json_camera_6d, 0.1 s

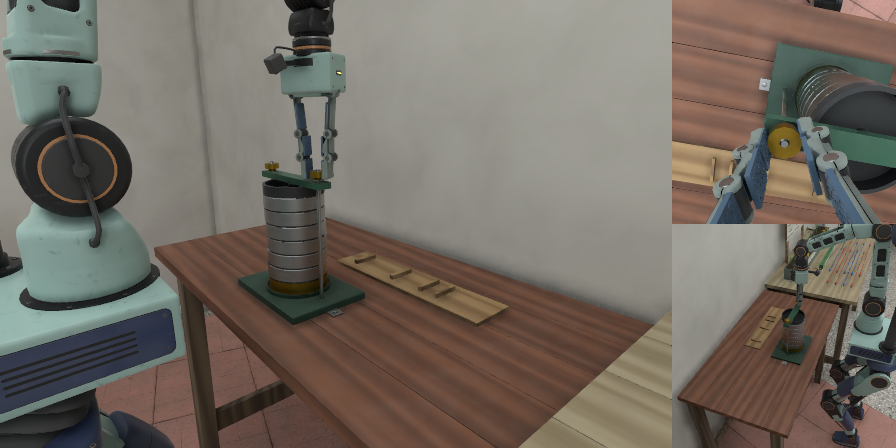R -33 -102 734, 3 96 27, -89 -10 44, 28. Base. Camera 373, -2 -96 -27
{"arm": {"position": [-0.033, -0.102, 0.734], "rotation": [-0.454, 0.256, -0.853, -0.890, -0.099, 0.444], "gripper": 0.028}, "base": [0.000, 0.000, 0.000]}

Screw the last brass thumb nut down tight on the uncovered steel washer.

{"arm": {"position": [-0.035, -0.102, 0.735], "rotation": [-0.455, 0.254, -0.853, -0.890, -0.100, 0.445], "gripper": 0.000}, "base": [0.000, 0.000, 0.000]}
